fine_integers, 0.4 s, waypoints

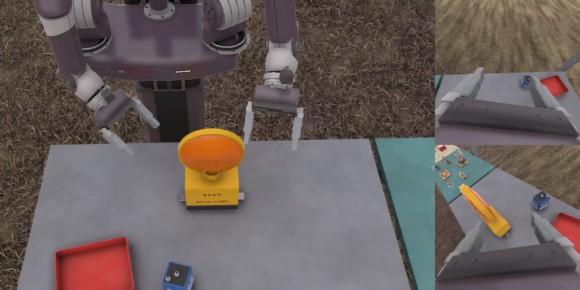R 333 -34 328, 42 67 -60, 81 -58 -7, 94. L 439 273 437, 83 -16 -53, -21 -98 -3, 94. Base. Camera 1067 138 1266, -60 2 -80, 2 100 0
33253,-3392,32775,-22060,-10902,-10421,9400,43942,27339,43696,26604,-2988,14858,9400,0,0,0

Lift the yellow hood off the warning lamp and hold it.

33789,-3408,32633,-22069,-10899,-10393,9400,44534,27309,43520,26620,-2995,14827,9400,43,-9,0
